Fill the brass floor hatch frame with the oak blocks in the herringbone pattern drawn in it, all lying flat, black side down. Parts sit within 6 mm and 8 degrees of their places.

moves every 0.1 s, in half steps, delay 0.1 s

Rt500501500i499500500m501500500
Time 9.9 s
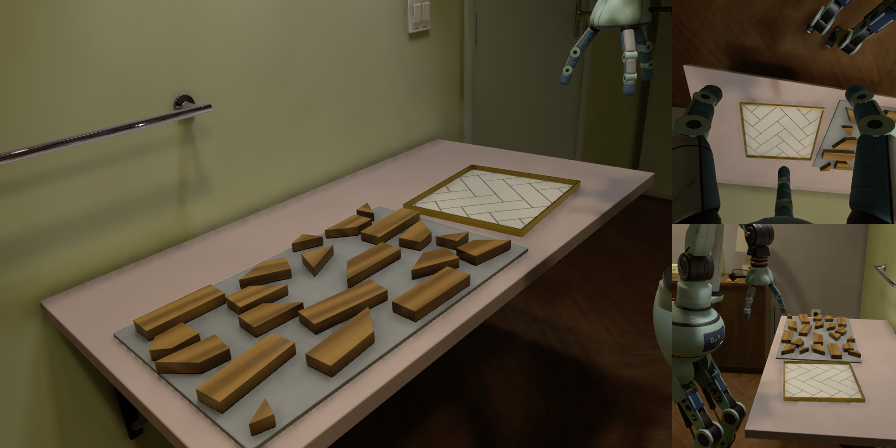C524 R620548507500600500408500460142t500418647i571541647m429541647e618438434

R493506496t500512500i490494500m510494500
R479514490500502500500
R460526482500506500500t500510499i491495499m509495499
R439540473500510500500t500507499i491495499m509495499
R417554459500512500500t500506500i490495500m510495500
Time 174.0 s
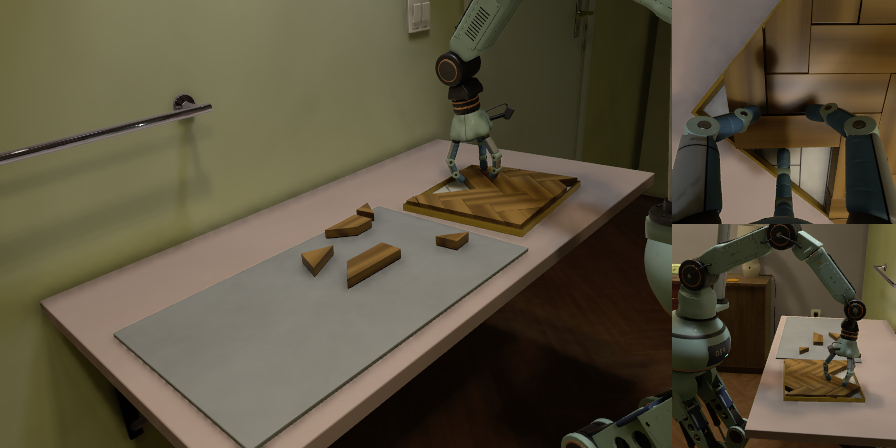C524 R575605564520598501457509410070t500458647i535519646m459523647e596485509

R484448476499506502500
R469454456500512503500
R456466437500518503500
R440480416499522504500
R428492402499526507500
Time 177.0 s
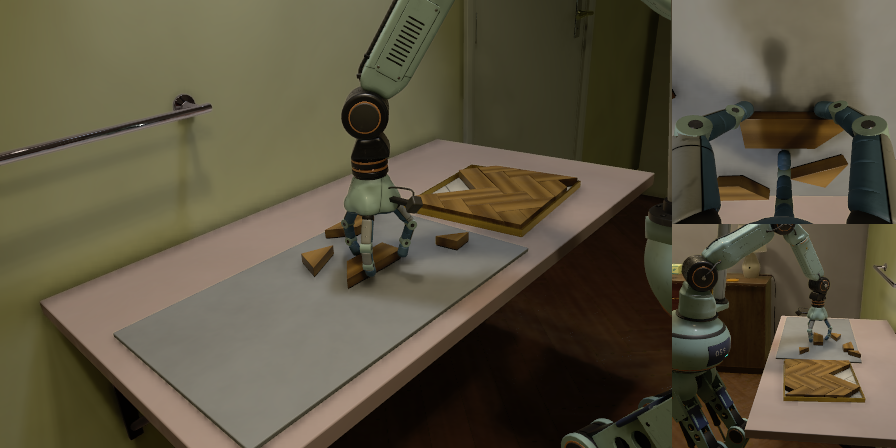C524 R509607469500600500403500475078t500453647i541523647m459524646e562477463

Rt500512500i496498500m509495500
Rt500508500i499500500m501500500
Rt500501499i495498499m505497499
Rt500503498i489495497m509494497
R500500500m510493497
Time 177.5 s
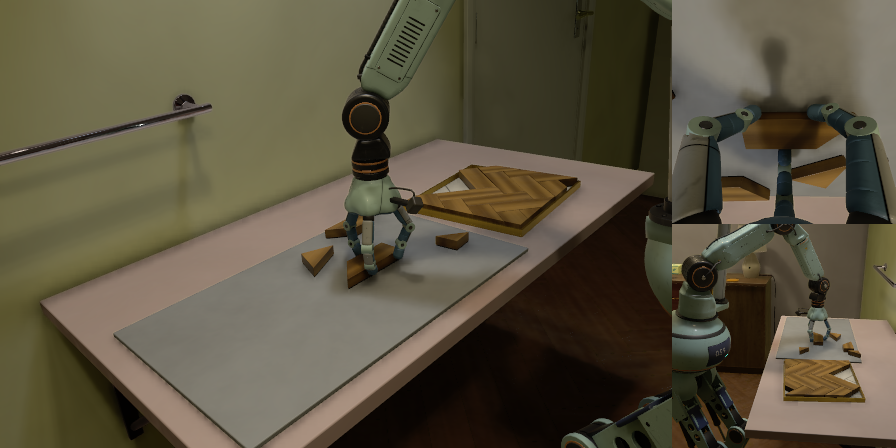C524 R509607469500600500403500475061t500462647i533519647m466521647e562477463

R500490500t500505499
R502478501
R503466505500502500500
R507460514500504500500t500504499
R515464528500508500500
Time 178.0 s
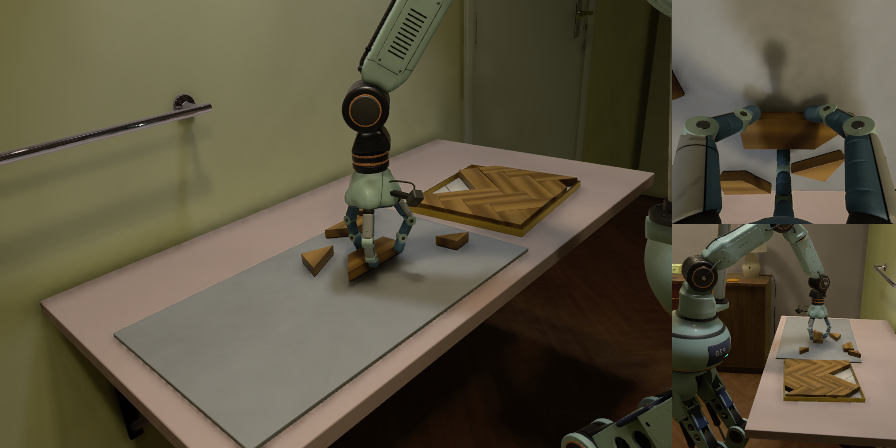C524 R509603470500600500403500475059t500462646i531517646m466519647e564474462

R525474545500512500500i492497498
R538486563500516500500
R547494581500520500500
R556500596500524500500
R561500605500528500500
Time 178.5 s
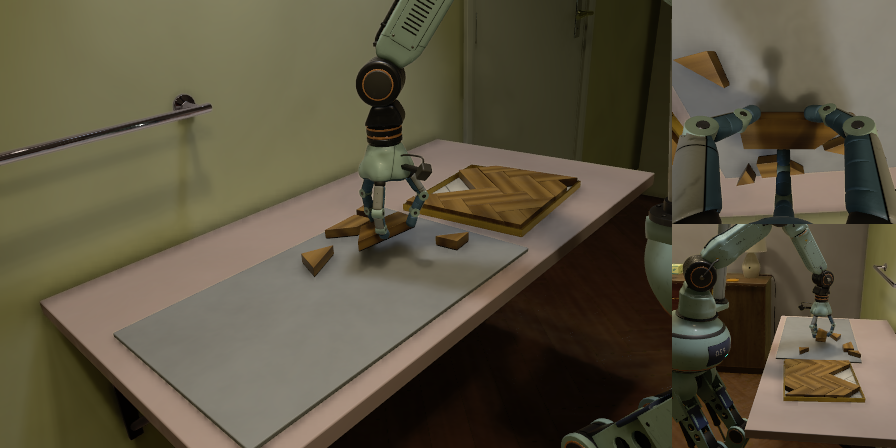C524 R517598484500600500401500488059t500462646i531516646m466519647e571469469

R564500611501528498500
R563500609501528498500
R561500608500528500500
R564500608500528500500
R564502608501528498500
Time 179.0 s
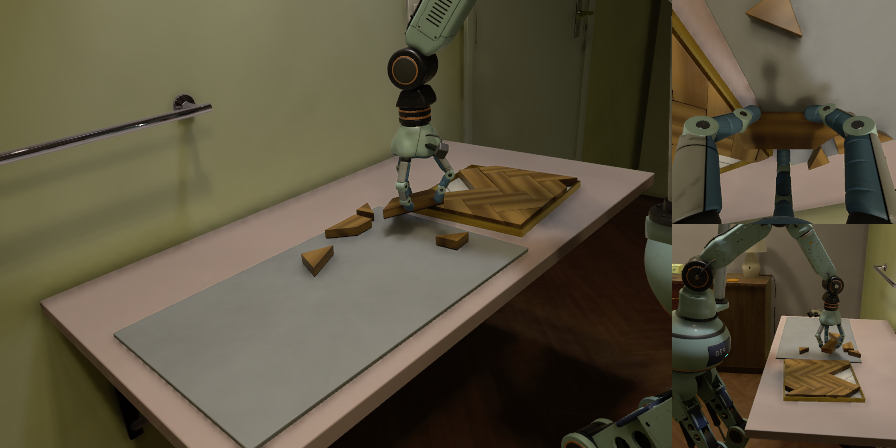C524 R534598513500600499401500514059t500462646i531516646m466519647e581469484

R562506606501528498500
R556508599501526498500
R547508584500522500500
R537508565500516500500
R528508547501512498500
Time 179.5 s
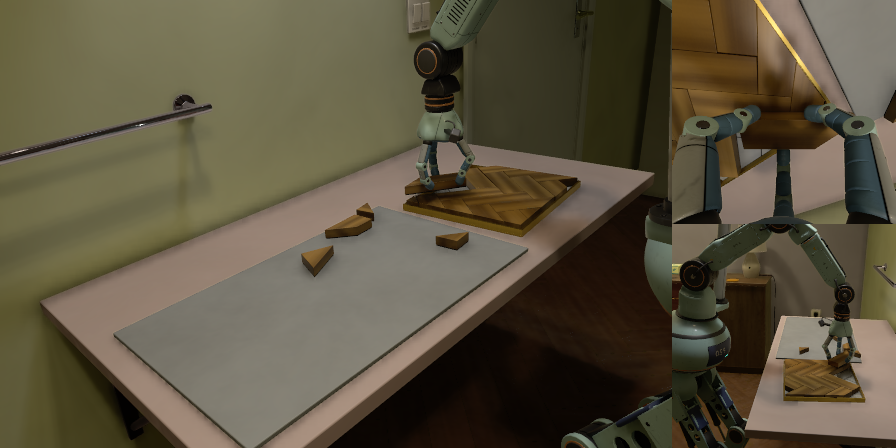C524 R549599540500600499407500537059t500462646i531516646m466519647e590474497

R517506530503508500500
R510504516
hold
R500500503
hold
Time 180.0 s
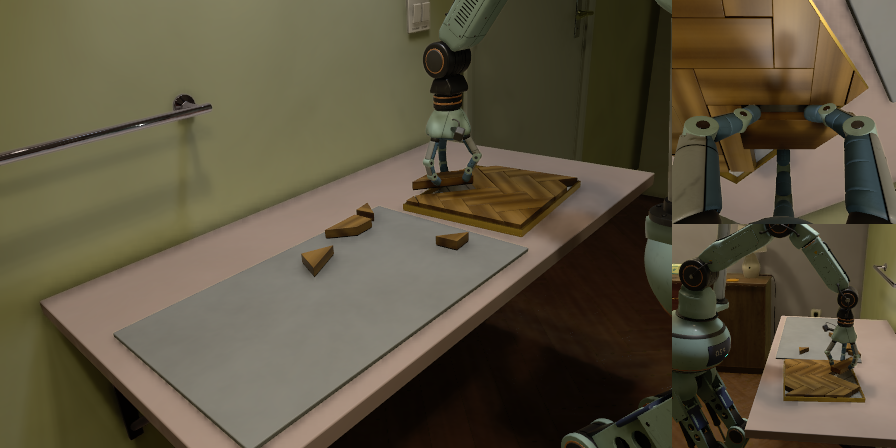C524 R554601548500600499410500543059t500462646i531516646m466519647e592476501

R500500500500502500500
hold
hold
R501506498
R504512498
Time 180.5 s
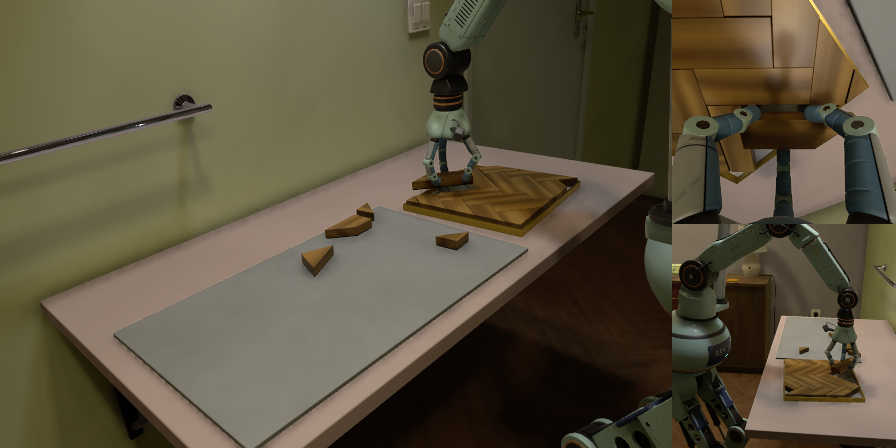C524 R554601548500600500410500544059t500462646i531516646m466519647e592476501

R504512498502498501500
R503508500
R501508498
R504508498
R505506497
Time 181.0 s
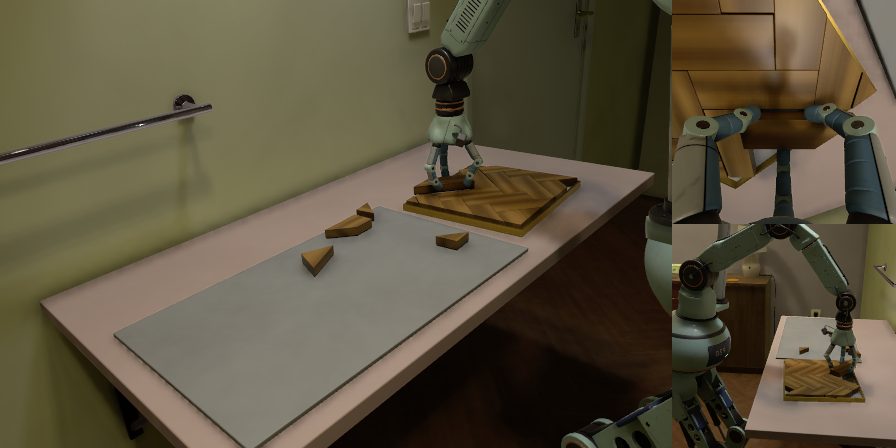C524 R555604548499600500410499543059t500462646i531516646m466519647e592478501

R505506497497500500500
R503504500490500500500
R502504504483500499500
R502506507478502498500
R501508508476502498500
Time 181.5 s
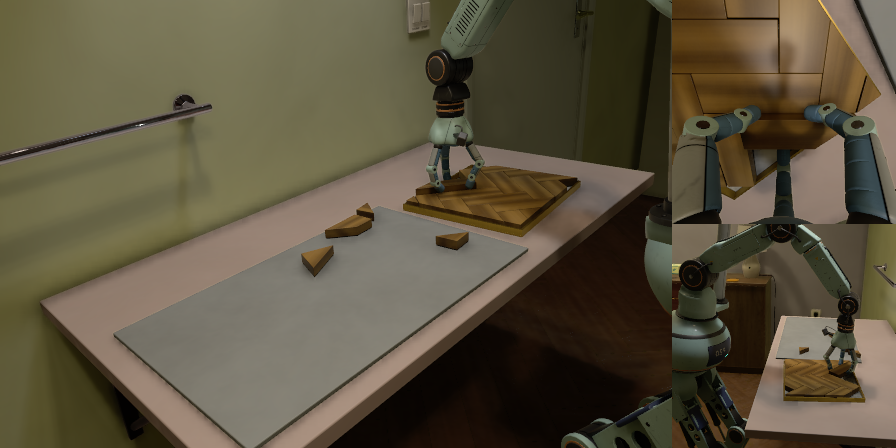C524 R555605547500600491410504543058t500462646i531516646m466519647e592480504

R501504506480500499500i491498498
R500502503489500501500
R500500500494500501500
hold
hold
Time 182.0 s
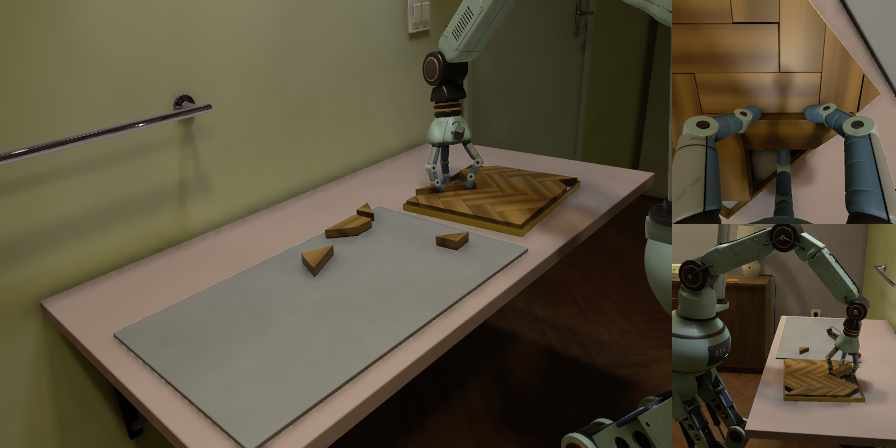C524 R556606548501598479410510542058t500462646i531516646m466519647e592488508

Rt500503499i494498498m508496498
R500500500t500501500i498499500m503499500
Rt500499500i501501500m499501500
R500498500t500497500i503502500m497502500
R500488500t500497500
R500476500i503502500
R501462498i503503500
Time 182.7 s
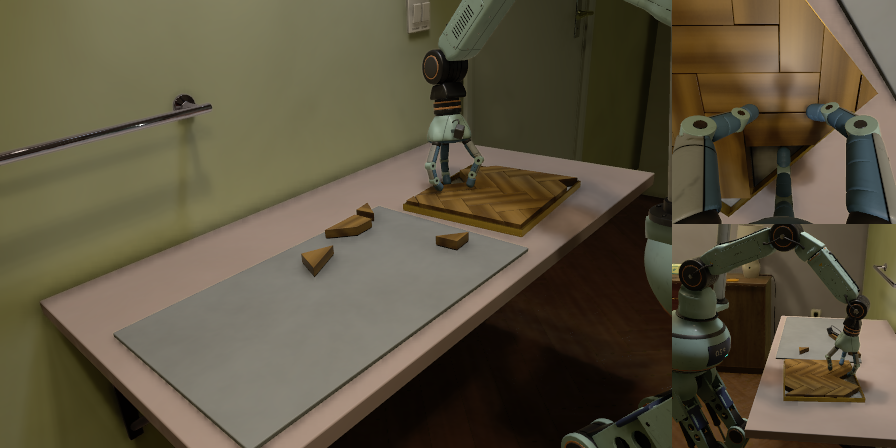C524 R556605548501598479410510542065t500459646i534518646m463521647e592487508

R501456498
R500468500
Rt500499501
Ri500501501
hold
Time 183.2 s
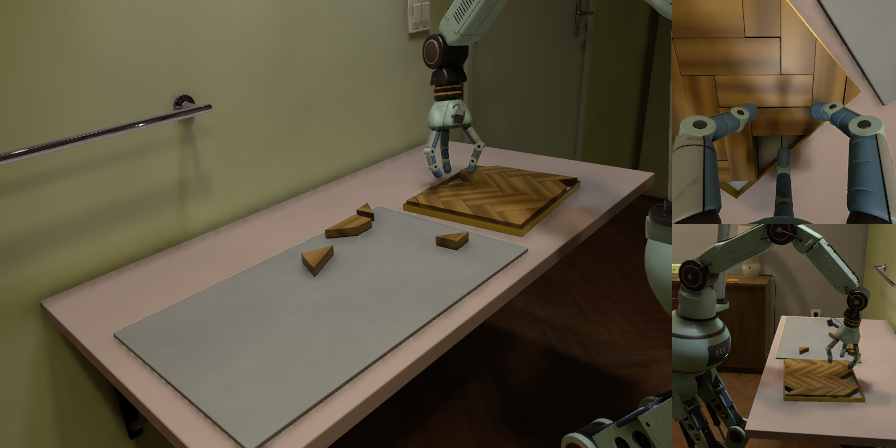C524 R556598548501598479410510542068t500458646i536520646m463521647e594482506

R498500499t500494500i505504500m495503500
R489498494500502500500t500482500i515509500m485509500
R476494485503504500500i515509500
R456490471506506499500
R436490458507508501500
R415492445508512499500
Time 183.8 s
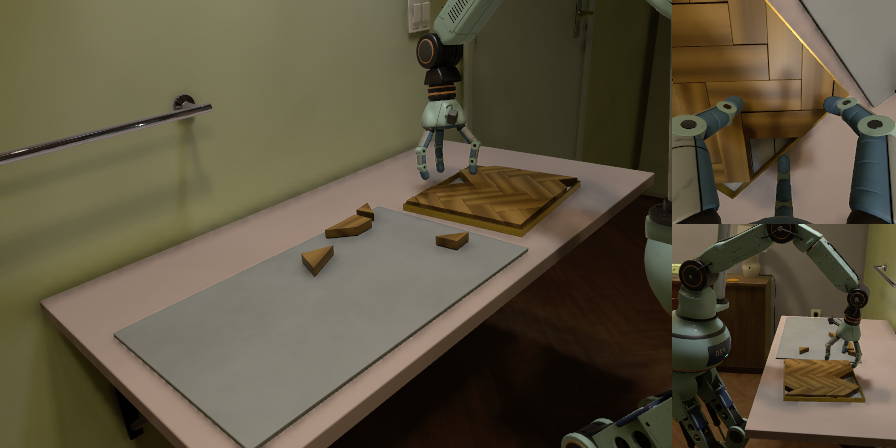C524 R550596545500598481411509545102t500441647i551529647m449529647e591480503

R399494437510514500500
R392498433510514500500
R392504433511514499500
R393510435511514499500
R393516432510514500500
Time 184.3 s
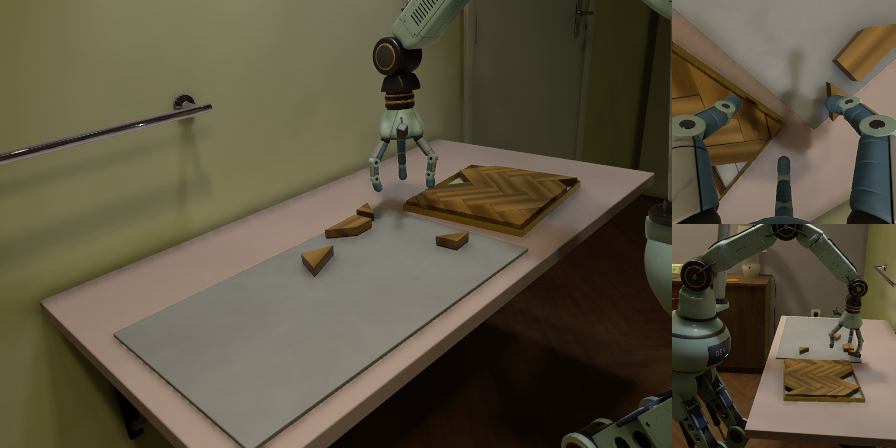C524 R524595528499599490417505556104t500440647i552530647m448530647e578480492

R402518439510514500500
R417520447510512500500
R435518459507508501500
R452516470506506499500
R470512483
